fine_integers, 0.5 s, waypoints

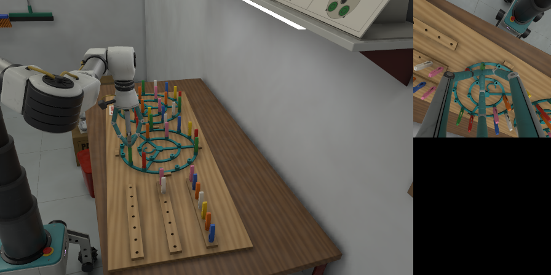R 454 -128 109, 1 -3 -100, 0 100 -3, 0, tips 0 -6 199, 6 3 199, -5 3 199. Base. Camera 436 -1111 769, 24 81 -54, 97 -24 7
45429,-12763,10931,6,31268,-465,0,0,-635,19943,579,298,19898,-519,300,19856,0,0,0

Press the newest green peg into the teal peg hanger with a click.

45385,-12797,8806,6,31264,-460,0,0,-417,19879,225,151,19738,-266,145,19769,1,-3,-2
